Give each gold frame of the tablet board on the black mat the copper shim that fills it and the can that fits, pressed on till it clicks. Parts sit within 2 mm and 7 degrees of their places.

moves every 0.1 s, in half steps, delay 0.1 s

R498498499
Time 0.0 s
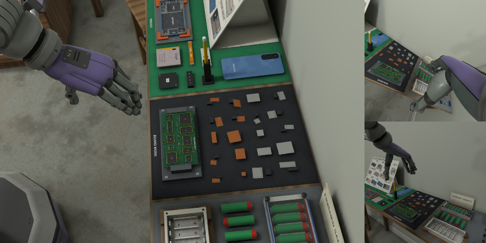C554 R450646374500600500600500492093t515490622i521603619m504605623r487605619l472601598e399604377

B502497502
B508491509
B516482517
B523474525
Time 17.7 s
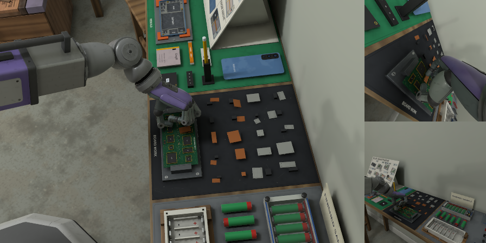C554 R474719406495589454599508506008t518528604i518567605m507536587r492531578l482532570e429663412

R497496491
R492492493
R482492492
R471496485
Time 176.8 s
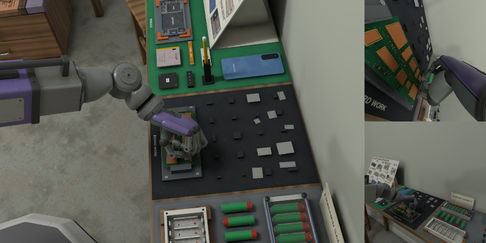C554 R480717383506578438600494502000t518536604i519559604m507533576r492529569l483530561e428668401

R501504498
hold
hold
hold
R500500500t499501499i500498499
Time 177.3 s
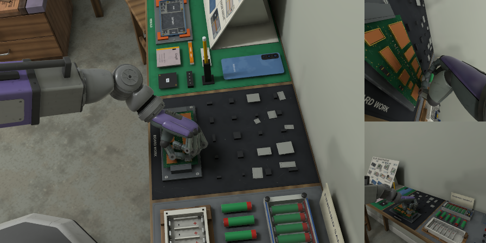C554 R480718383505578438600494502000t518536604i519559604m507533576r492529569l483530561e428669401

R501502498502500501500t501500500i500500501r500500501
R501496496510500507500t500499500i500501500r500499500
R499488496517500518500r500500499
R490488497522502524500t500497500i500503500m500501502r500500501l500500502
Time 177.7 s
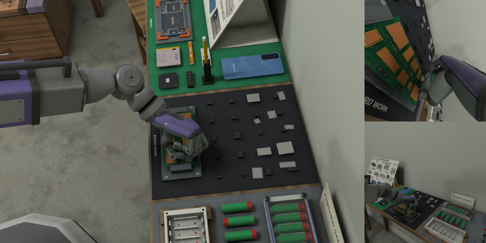C554 R480718383500582443600501502000t518535604i519559604m507533576r492529569l483530561e430665398

R484494499524502524500t500499500m500502504r499501503
R487502500516500516500i499502500m500502508r499500504l500500502
R496508499m499502507r499500504l499502505
R499514497r500501503l499502505
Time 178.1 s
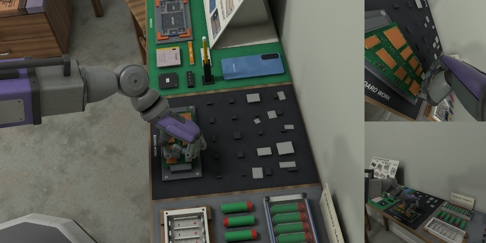C554 R477718383490588453599512502000t518534604i518562605m507535583r491529573l482531564e432661395

R499516497t499500500m500501503r500501503l500501504
R498520499i500500501r500501502l500501502
R498522499r500501502l500501502
hold
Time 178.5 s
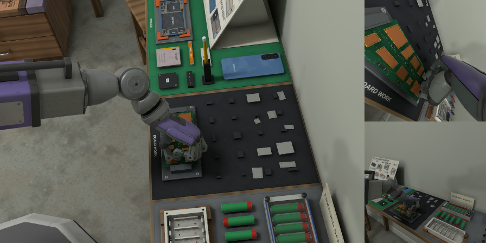C554 R478720383491588453599511502000t517534604i519561602m507536586r491531577l482532568e433663395

Ri499501504l500500502
Ri499502505
Ri499502506
R495516503499500504500t500499500i499503507
R495504503
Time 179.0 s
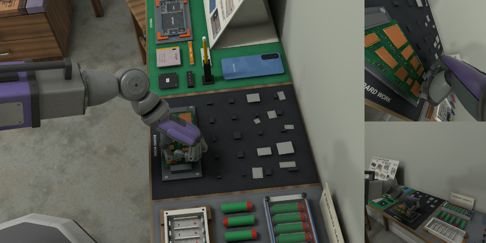C554 R478720383491588454599511502000t517534604i519560602m507536586r491531578l482532570e433663394

R496492501i499504506
R498486499i499504505
R503484499
R516484509497494497500i500499498
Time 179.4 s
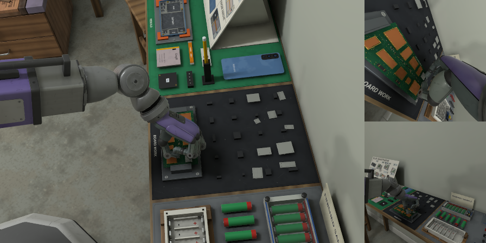C554 R477717384490588453599512502002t517533604i518564609m507536586r491531578l482532570e432661395

R535486521494490494500i500498496
R558490535492488491500
R576496545492486491500i500499498l501500501
R583498549492486491500
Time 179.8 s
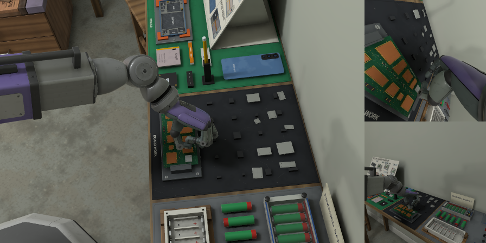C554 R487715389497586449599508508001t517533604i518563605m507536586r491531578l482532570e437660399

R584500552493486489500
R584498552493486489500
R583500551495488490500
R583502549495488490500
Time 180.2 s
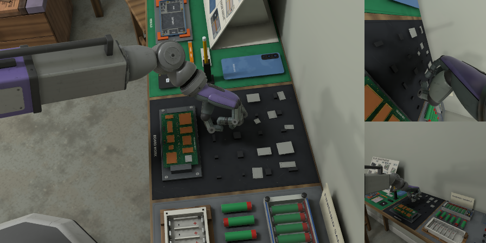C554 R505715400508583444598503518001t517533604i518562605m507536586r492531578l482532570e451663409

R580506546495486490500
R563512539495486488500
R542518528495488488500
R521514513
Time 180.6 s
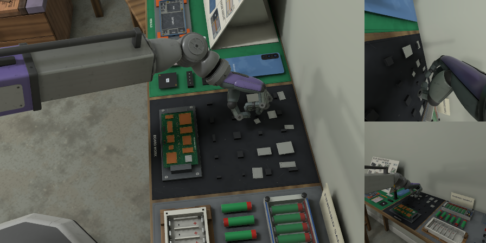C554 R522718410520579442596496528001t517533604i518562605m507536586r492531578l482532570e464670419

R506508502
hold
hold
hold
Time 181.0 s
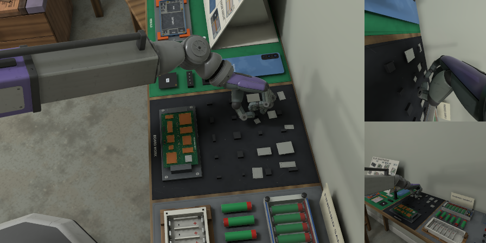C554 R523719411521578442596495528001t517533604i518562605m507536586r492531578l482532570e465671419

R499510497500498500500
R499522497
R499526497
R499524497
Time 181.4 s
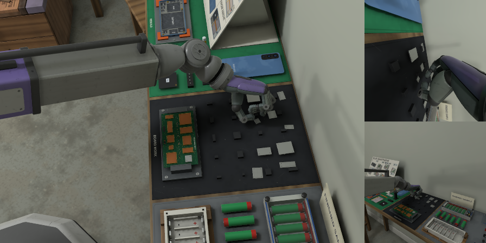C554 R523722411522578442595495529001t517533604i518562605m507536586r492531578l482532570e464673419

R499516497
R498510499
hold
hold
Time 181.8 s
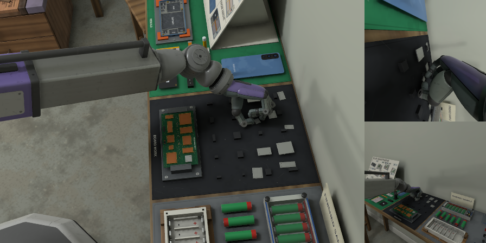C554 R523725411522578442596495529000t517534604i518562605m507536586r492531578l482532570e465677419

Rt501501501i500498500
Rt501504500i501495499
hold
Rt501504500i501495499
Ri501495499
Rt501502500
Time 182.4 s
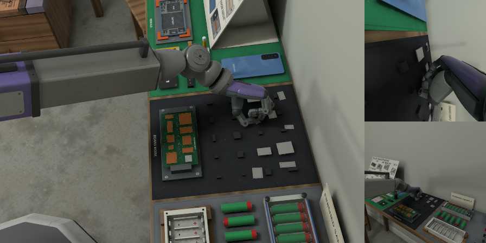C554 R523725411522579442596495529000t517537604i519559604m507536586r492531578l482532570e465677419

Rt501502500i501495498
Rt500499499i500498498
Rt501501498i501496497m500499497r500499497l501500498
Rm500498496r500499496l501499496
R499500497t501502499m500498496r500499496
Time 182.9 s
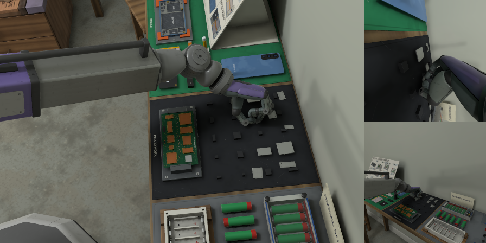C554 R523725411522579442596495529000t517537603i519558603m507535584r492531576l482532568e465677419

Rm500498496r500499496l501499496
R499498497m500499496r500499496l501500496
R499494497
R499488497m500500497r500499496l501500498
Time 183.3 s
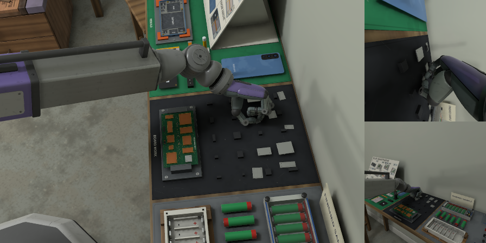C554 R523725411522579442596495529000t518537604i520557603m507533579r492530572l483531563e465676419

R495468490500502500500t500501499i500497499m500500497r500500497
R488452479500504500500m500500499
R470454470500508500500l500500501
R449462463501510498500m500500501
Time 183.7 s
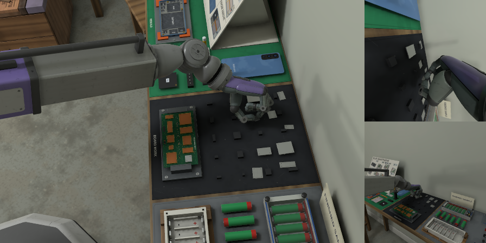C554 R521718408521579442596495527000t518537604i519557604m507533577r492529570l483531562e464672417

R427476458501512498500
R411490455500514500500
R406498460500514500500
R403500463500514500500
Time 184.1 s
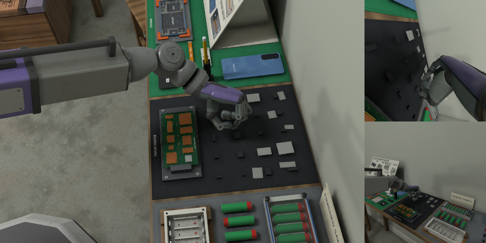C554 R503715399516579440598494517000t518537604i519557604m507533578r492529570l483531562e446667410

R401500467499512502500
R402500471499512502500t499502499
R403500476500514500500i501496498m500500499r500500498
R405504481500514500500t500503499l501500500
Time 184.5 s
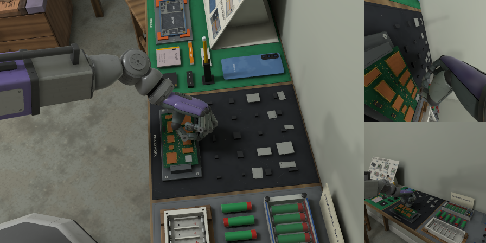C554 R482715392511579439599493509000t517537604i519557604m507533578r492529570l483531562e428666407

R424506489499514502500m500500498
R448508498499512502500t500503498r500500498
R472512502499508502500
R491514501t500502498i500497498
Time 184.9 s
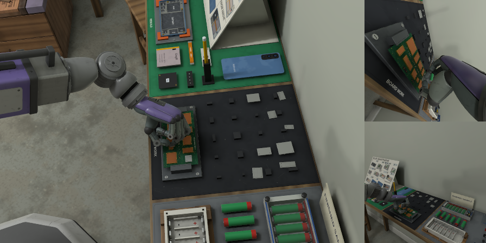C554 R470716391506579439600494501000t517537604i520557604m507533576r492529569l483531562e420666407

R500512500m500500501r499500499l500501501
Rm500500502r499500500l500501502
R501502498
hold
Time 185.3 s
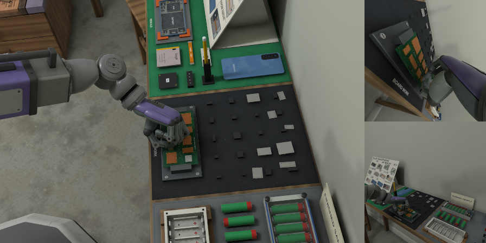C554 R470718391505579438600494500000t517537604i519557604m507533577r492530570l482531562e419668407

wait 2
R498500499t500501499i500498499
R498502499502500501500t500500501i500499500r500500499l500500499
R501496498510500509500t500499500i500501500r500500499l500500499
R499488496517500518500r500499500l500500501
R491488495523502522500t500498500i500503501m500500501r500500501
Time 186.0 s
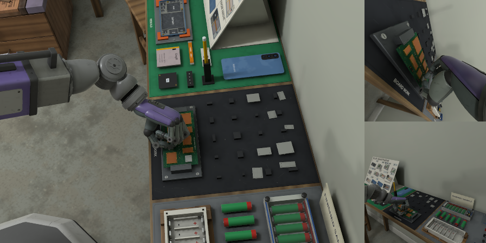C554 R470718392501581442600499500000t518537604i519557604m507533578r492530570l482531562e421665405

R484494497524502524500t500497500i499504501m500501503r500501503l501500504
R487500500516500516500m499502507r500501503l501500504
R494508500m499502507r500500504l500501505
R498514499r500501503l500501505
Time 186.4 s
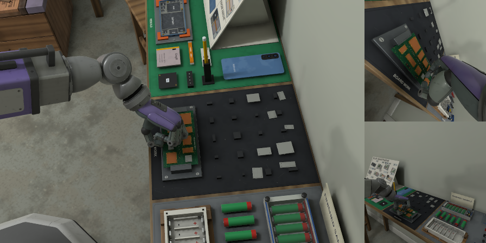C554 R467718392490587453599512500000t518534604i518561605m507534581r492530573l482531565e423661402

R501516498m500501503r500501503
R501520498
R498524499m500501501l500501502
Ri499503503
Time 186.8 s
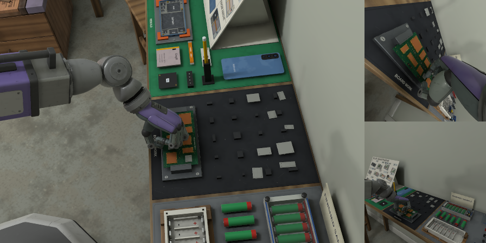C554 R467720391490588453599511500000t518534604i519559601m506536586r492531577l482532569e424662401

Ri499503504
Ri499504505
Ri499504506
Ri499504507
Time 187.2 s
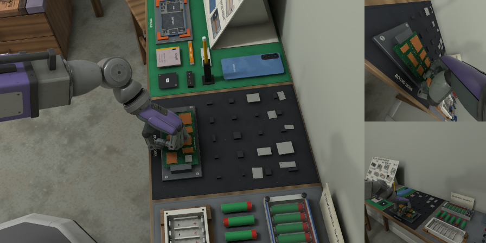C554 R467720391490588454599511500000t518534604i519560601m506536587r492531578l482532570e424663401

Ri499505507
Ri498505507
Ri498506507
R497518501t500498500i498509508
R497504501499500504500t500494500i497514508
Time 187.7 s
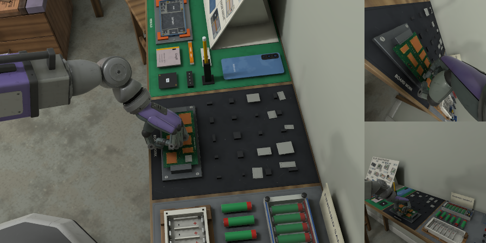C554 R467719392491588454599511500000t518534604i519560603m506536587r492531578l482532570e423662401

R497492501t500492500i497519507
R501488498i497519506
R506486495497500501500i498516503
R525484495495498496500i501498497
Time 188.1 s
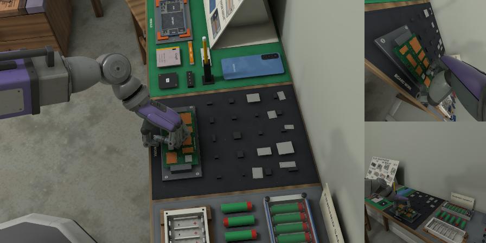C554 R467717392489588454599512500016t518526604i516578610m506536587r492531578l482532570e423661401

R547486496494496494500i502491495
R577492495492494493500
R597496493492494493500
R605498491492494491500
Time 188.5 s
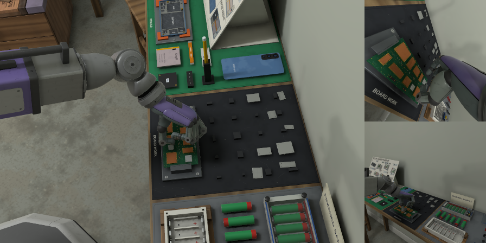C554 R482715391495586448600508503013t518525604i518571605m506536587r492531578l482532570e435661403

R608498490492496491500i500499500
R607498492492496491500
R605500491492494491500
R605502491492494491500
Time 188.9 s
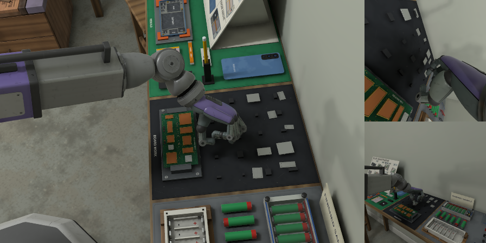C554 R506715389501583444600503506013t518526604i518570605m506536587r492531578l482532570e455664404

R599504491493494489500
R580506493493496489500
R554510496492496491500
R524508497
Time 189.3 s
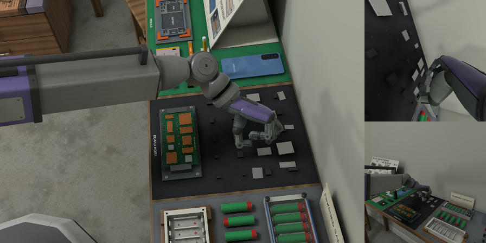C554 R522716388507580440600498508013t518526604i518570605m506536587r492531578l482532570e467667405

R507504498
hold
hold
R496502499
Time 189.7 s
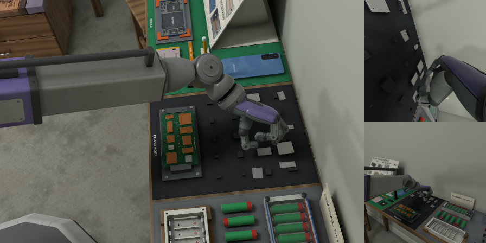C554 R524717388508579439599497509013t518526604i518570605m506536587r492531578l482532570e470669405

R498510499
R499520497
R499524497
R498522499501500498500
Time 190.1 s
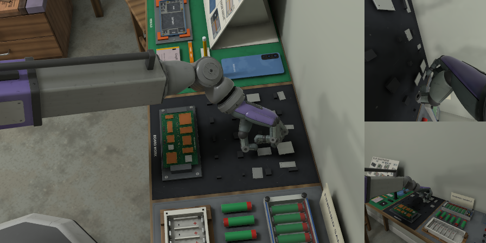C554 R524721388508578439599497510013t518526604i518570605m506536587r492531578l482532570e470673405

R498516499
R498510499
hold
hold
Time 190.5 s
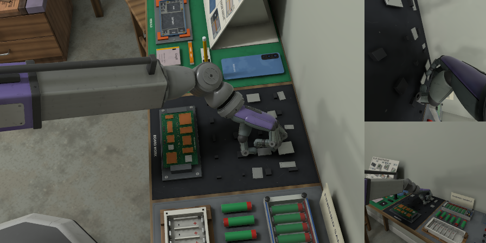C554 R524724388509579439599496510013t518526604i518570605m506536587r492531578l482532570e470675405

hold
Rt500503500i500496500
Rt500504500i500495499
Rt500504500i500495499
Rt500503500i501495499
Rt500499499i500498499
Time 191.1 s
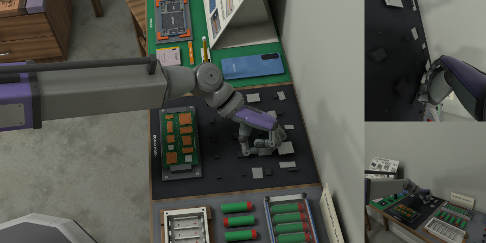C554 R524724388509579439599496510008t517528604i518567605m506536587r492531578l482532570e470675405

Rt500501498i501496498m500499497r500499497l501499498
Rm500498496r500499496l501499496
R499496497t500504499m500498496r500499496l502499496
R499494497t500503500m500498496r500499496l502499496
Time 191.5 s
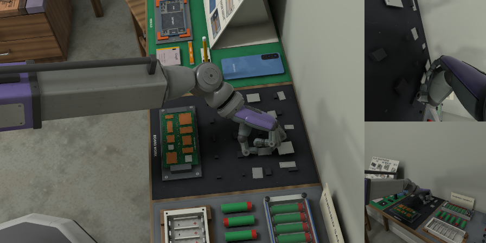C554 R524724388509579439599496510008t518528604i518566605m506535584r492530575l482531567e470675405

R501490498m500498496r500499496l501500496
R498482499t500503499m500499496r500499496l501500497
R491468501
R477460505m500500497r500500497l501500499
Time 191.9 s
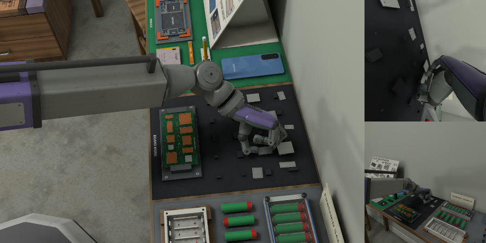C554 R524721388509579439599496509007t518528604i518566605m506533579r492529571l483531563e469672405

R456464513
R433476521
R412488527501500498500m500500499r499500497
R399496533
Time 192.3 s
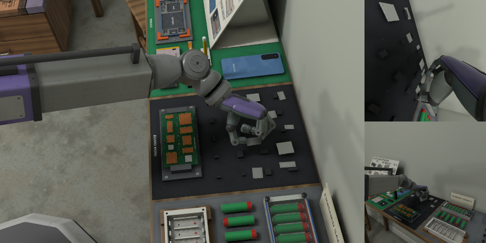C554 R516715391509579439599496510007t518528604i518566605m506533576r492529570l483531561e461667407

R396498532
R397498533500500500500
R397502535
R409504530
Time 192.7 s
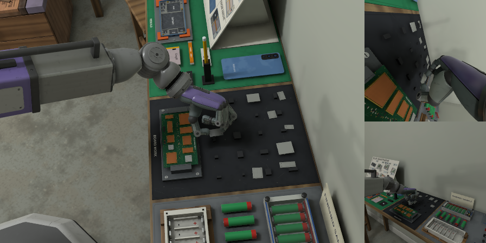C554 R491715399511579439599494510007t518528604i518566605m506533576r492529569l483531561e435667413

R433506521500500500500
R460510513
R482514505
R496512501
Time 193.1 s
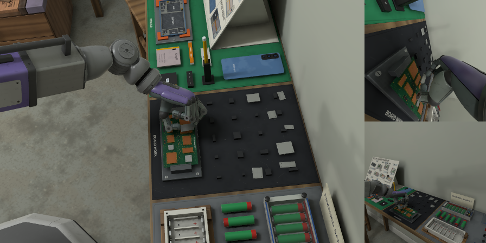C554 R479717403511578439599494511007t518528604i518566605m506533576r492529569l483531561e425668415

R501508498
R501504498
hold
hold
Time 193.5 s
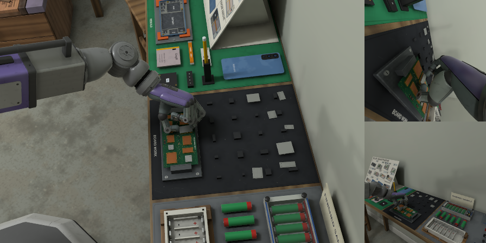C554 R479719403511579439599494510007t518528604i518566605m506533576r492529569l483531561e426669415

hold
R499500497t500501499i500498499r500500499
R499500497502500501500t501500500i500499500r500500501l501500500
R501494498510500509500t500499500i500501500r499500500l499500500
R499486496515500519500r500500499l499500500
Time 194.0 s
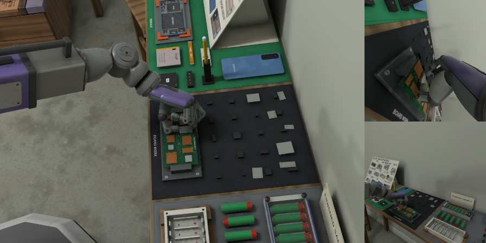C554 R478718403509580441599497510007t518528604i518567605m506533576r492529569l483531561e427668415

R485486495519500525500t500498500i500502500m500500501r500500501l500500501
R473494494521502526500t500499500m500501506r500501503l501500504
R478502497515502517500m500502508r500501506l501500505
R492508498m500503507r500502506l500501503
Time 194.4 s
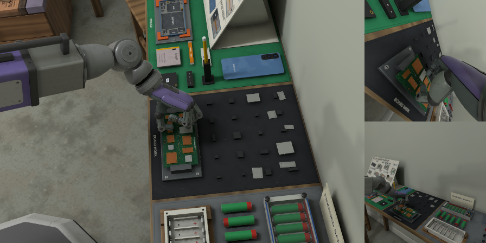C554 R474718403495588452599511510010t518526604i518569605m506534581r492530573l483531564e429661410

R498514499m500501503r500501503l500501502
R499516497m500501503r500501503l500501505
R499520497i499501501l500501505
R498524499
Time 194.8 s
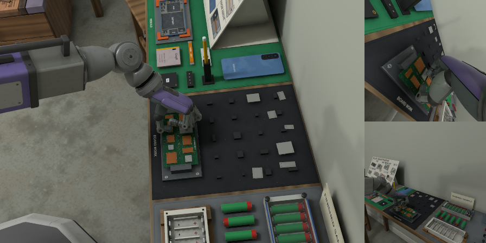C554 R474719403495588453599511510010t518526604i518567603m506535585r492531577l482532568e429662409

Ri499503504
hold
Ri499504506
hold
Ri499505507
R496506499
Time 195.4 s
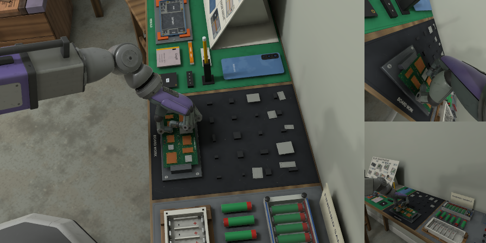C554 R475719403496588453599510510010t518526604i518567602m506536586r492531578l482532570e429663409

R496492499
R499486497i499505505
R501484496497496501500
R509484492498484499500i500500499
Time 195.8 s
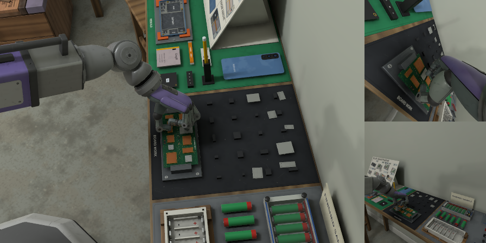C554 R474717403495588453599512510013t518526604i517572609m506536586r492531578l482532570e429660409

R519486487497470497500i500497497
R529492480497464497500i501497496
R536496473497464495500
R541500471497462495500i500499499
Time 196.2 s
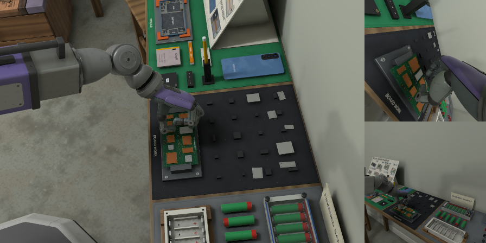C554 R478715401504587451596511527012t518526604i517570606m506536586r492531578l482532570e429659404

R541500471497462495500m500501501
R541500471498464493500
R541498471500464494500
R541498471500462494500
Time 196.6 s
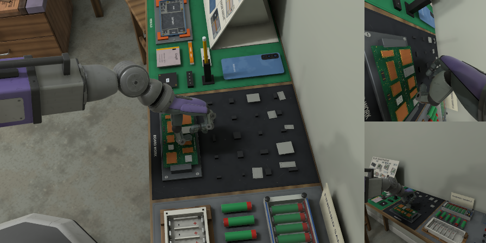C554 R489715395523585453583508555011t518526604i517569606m506536587r492531578l482532570e434661391

R539500470500462494500
R539500470500464494500
R541498471500464494500
R541498471500464494500
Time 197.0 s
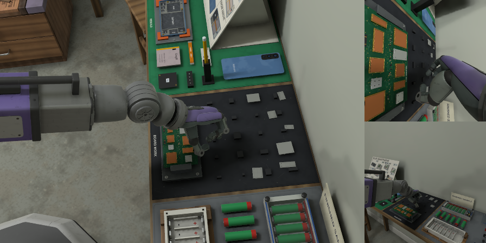C554 R498715389538584462566505575011t518526604i517569606m506537587r492531578l482532570e441662379

R541500471500462494500
R541500471502462494500
R540498473502462492500
R540498473502462492500
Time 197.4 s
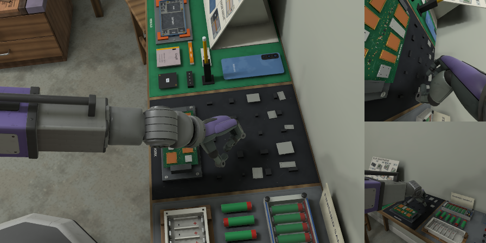C554 R508715383550582474543502590011t518526604i517569606m506537587r492531578l482532570e451664366

R540498473502464494500
R542502473502464494500
R540506473504462495500
R532512479504464495500
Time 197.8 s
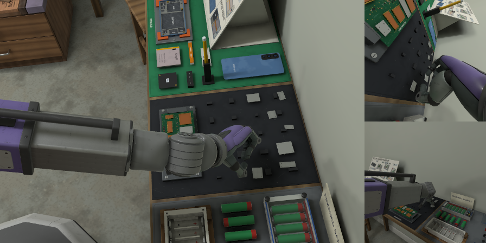C554 R516715379558580488521500598011t518526604i517569606m506537587r492531578l482532570e460666357

R522516484504466495500
R509514492503478497500
R501508496
hold
